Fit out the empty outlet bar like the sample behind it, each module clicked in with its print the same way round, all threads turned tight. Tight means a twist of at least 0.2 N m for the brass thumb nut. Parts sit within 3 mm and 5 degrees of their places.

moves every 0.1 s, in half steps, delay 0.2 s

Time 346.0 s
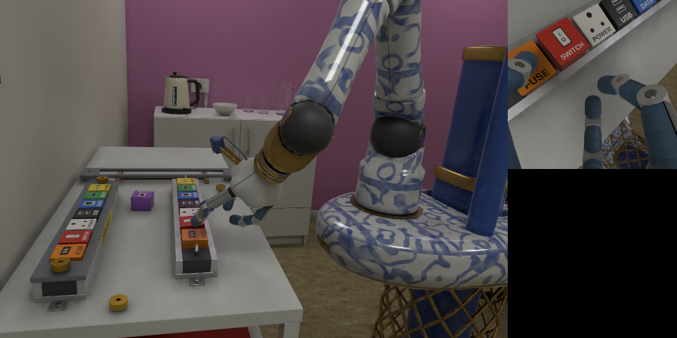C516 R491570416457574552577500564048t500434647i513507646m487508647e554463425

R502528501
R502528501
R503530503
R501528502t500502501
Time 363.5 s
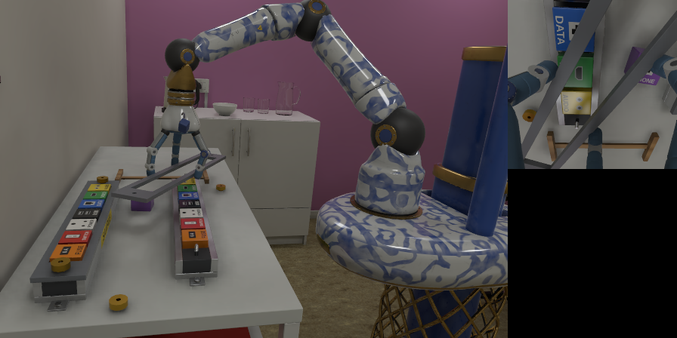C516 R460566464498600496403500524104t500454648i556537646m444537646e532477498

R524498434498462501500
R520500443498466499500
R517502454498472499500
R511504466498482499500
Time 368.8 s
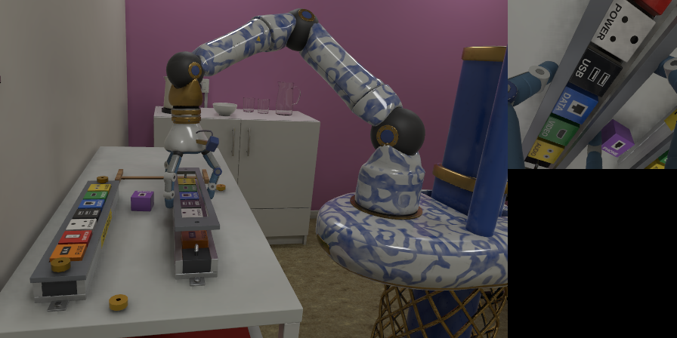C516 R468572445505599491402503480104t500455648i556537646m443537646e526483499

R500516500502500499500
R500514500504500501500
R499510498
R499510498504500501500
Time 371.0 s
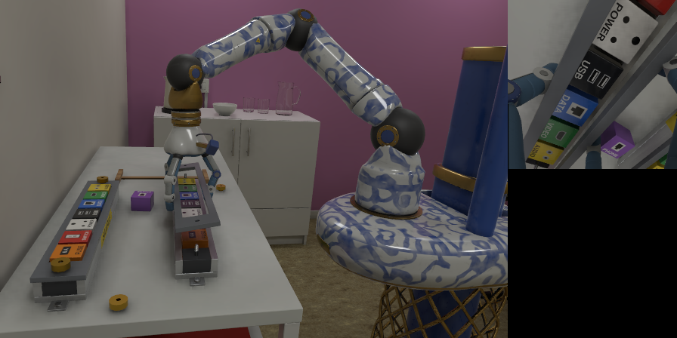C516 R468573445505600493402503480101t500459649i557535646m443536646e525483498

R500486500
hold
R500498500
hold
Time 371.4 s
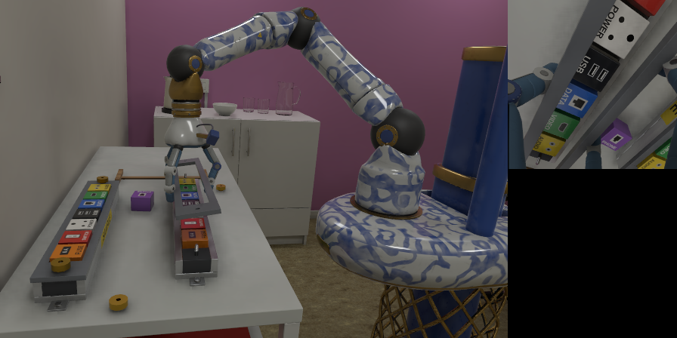C516 R468569445505599491402503480101t500459649i557535646m443536646e527482499

hold
R501504502501500502500
R501510502499500504500
R502514501498500507500
R502514501498502507500
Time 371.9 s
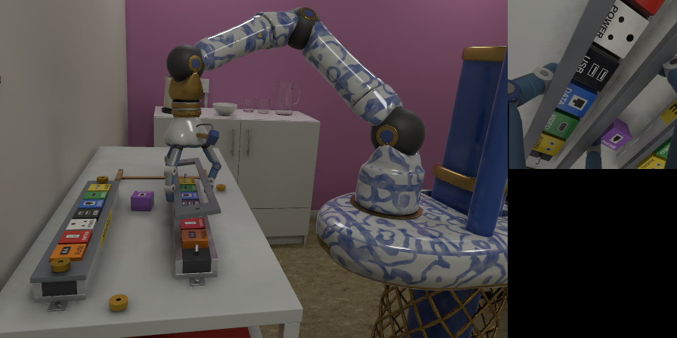C516 R468569445504600491402503480101t500459649i557535646m443536646e527482499

R502512501
R501512502
R500514500
R500514500
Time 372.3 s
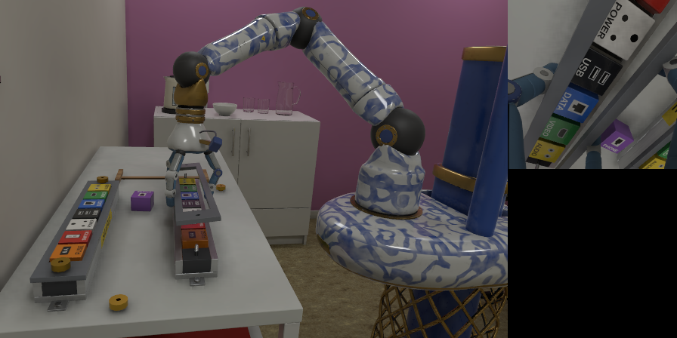C516 R468572445500599490402498480101t500459649i557535646m443536646e528482500

R500516500
R500518500502500499500
R500516500502500501500
R500514500502500501500
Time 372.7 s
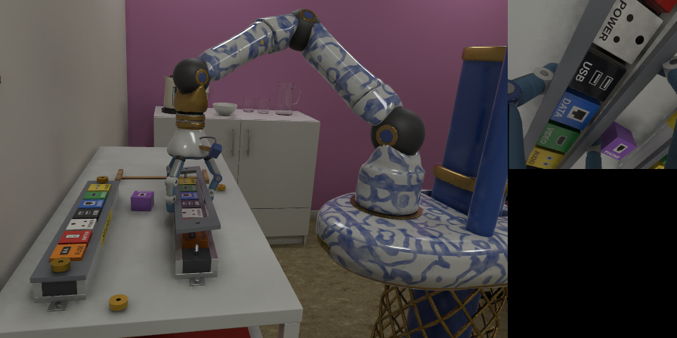C516 R468575446500600490402498481101t500459649i556535647m443536646e527483500

R500512500502500501500
R499514498504500499500
R500514500504500499500
R500514500504500501500t500506500i499498501
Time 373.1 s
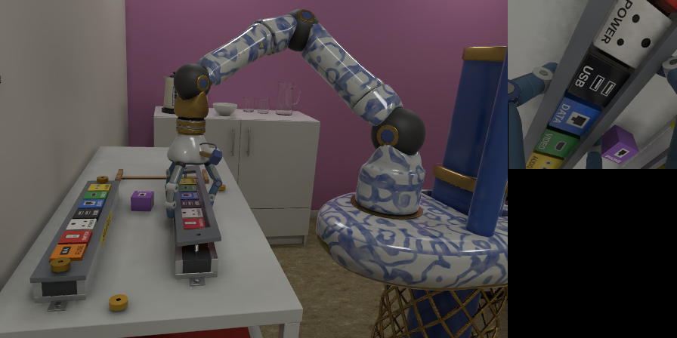C516 R468578446499600493402498480102t500457649i556535647m443537646e526483499

R500514500
R500512500t500506500i498495501
R500508500502500499500
hold
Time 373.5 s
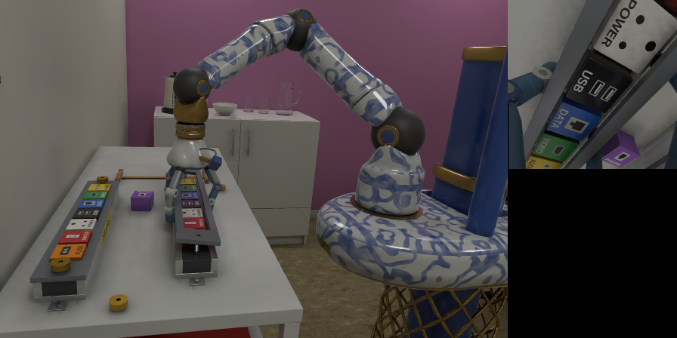C516 R468580445499600496402498480104t500457649i557537647m443537646e524483497

hold
hold
Rt500487500i497499502m503498502
Ri497498502
Rt500487499i497498502m503498502
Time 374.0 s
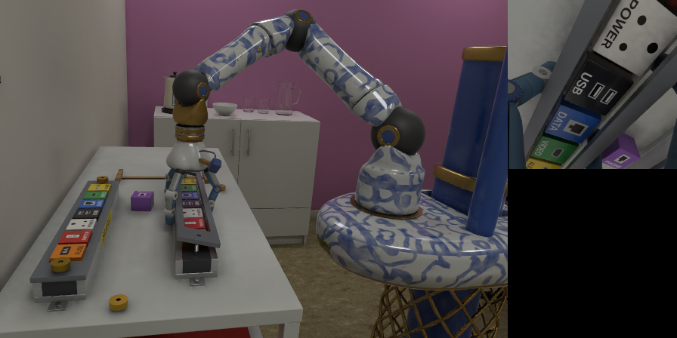C516 R468581445499600497402499480103t500456650i556536647m443536646e524483497

Rt500487498i497497502m503498502
Rt500487498i498497502m502497502
Rt500488498i500497502m501497502
Rt500491498i503498501m498498501
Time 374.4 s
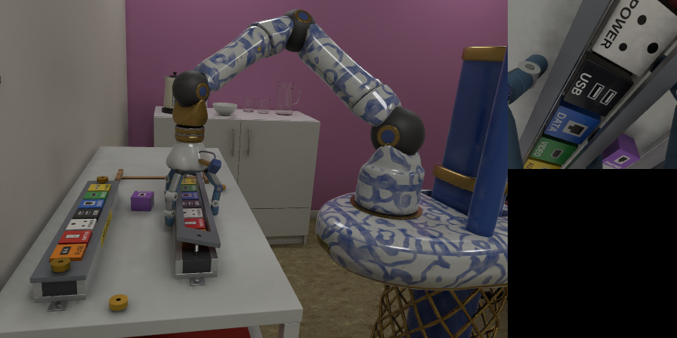C516 R468581445499600497402498480112t500440649i555537648m444536648e524484497

hold
hold
hold
hold
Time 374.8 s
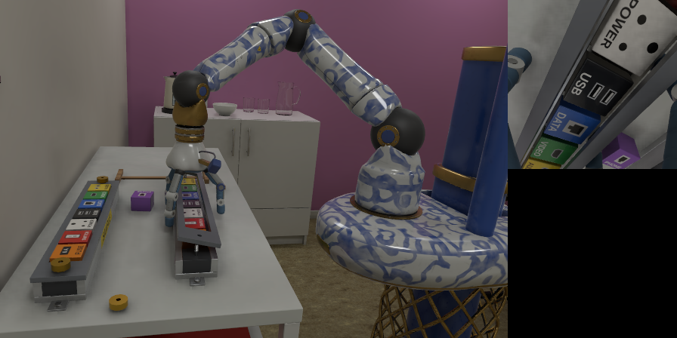C516 R468581445499600497402498480122t500427647i556537650m444536649e524484497

hold
R498496499501500504500t500507500i508501497m492501498
R493490498500500506500t500508500i503498497
R493480498499500513500t500507500i498496497
R494474502498500517500t500502501i501500500m501499500
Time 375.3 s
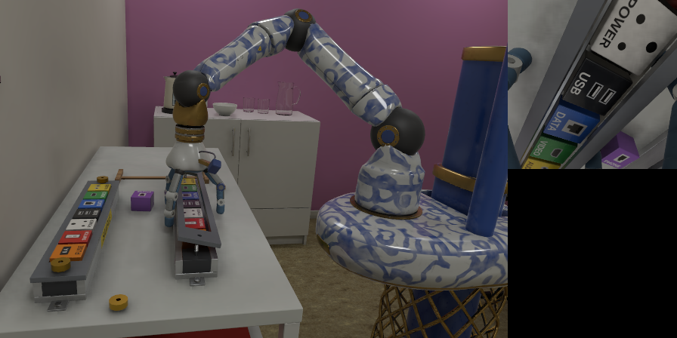C516 R467581445498600497402497480124t500430646i560536649m440536648e524483497

R501470502499500519500t500506501i496497502m510494501
R503472503500500516500t500501500i497498499m502498499e537462492
R505478503499500513500i499499499m501499499
R506486500500500508500i500500499m501500499
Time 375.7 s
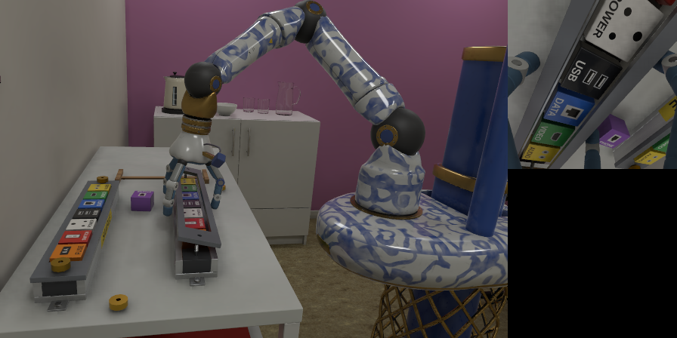C516 R466575445486599496403485480116t500437647i558534648m442534648e529478497

Ri500500499m503499499
Ri498499500m502499500
Rt500507501i490494501m509495501
Rt500499500i500501500m501499500
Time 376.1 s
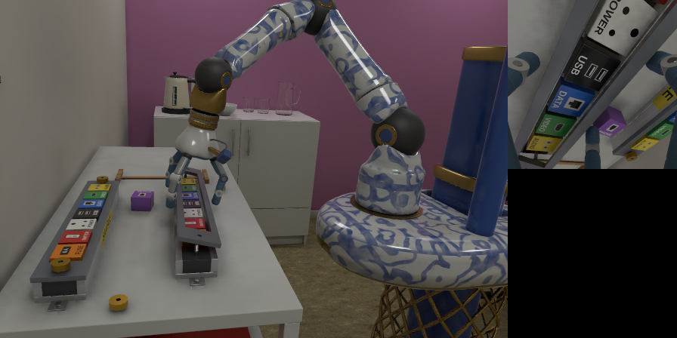C516 R467573446481598496404480480114t500436647i556532647m443533647e534473496

Rt500507500i502501499
Rt500512501
hold
Rt500512500m499501500
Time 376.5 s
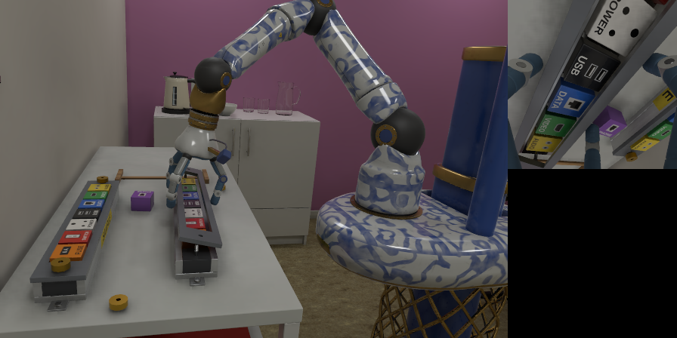C516 R467573446481598496404481480107t500441647i554532647m446531647e534474496

Rt500512500
Rt500512500
Rt500512500m499498500
Rt500512499
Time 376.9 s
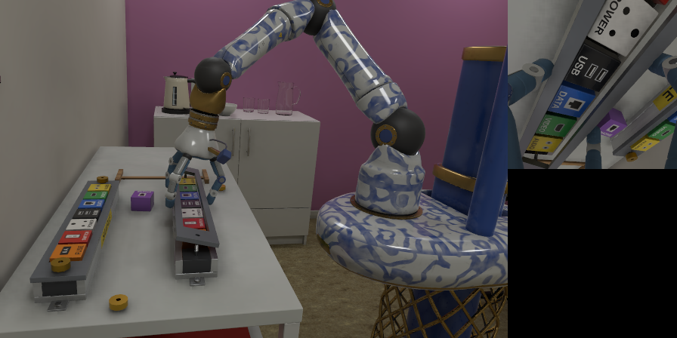C516 R467573446481598496404481480104t500450648i556534646m445534647e534474496

Rt500512499i500497501
Rt500513499m500497500
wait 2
R498494499
R498490499
R498486499500500494500
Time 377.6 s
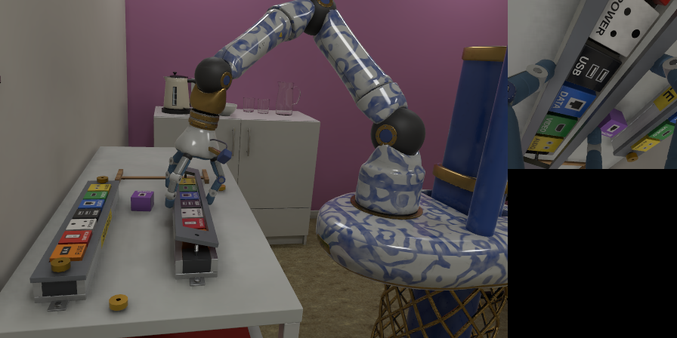C516 R467573446481598496404481480104t500452649i556536646m445535647e534474496

R498482494500500485500
R499482488500500475500
R500484484498500469500
R499492482499498471500
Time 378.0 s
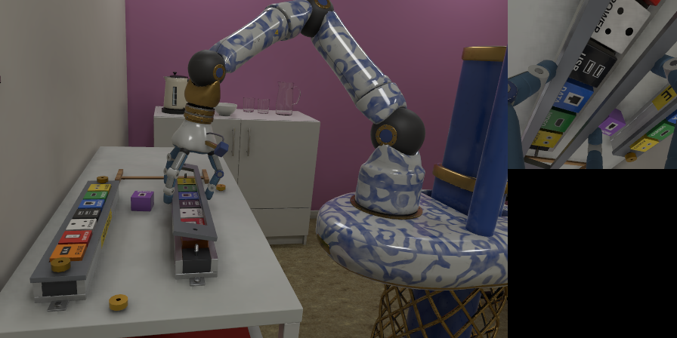C516 R467569445488599496403488480104t500453649i556537646m445536646e533475496

R500496484500498477500
R499498490501500487500
hold
R500500500
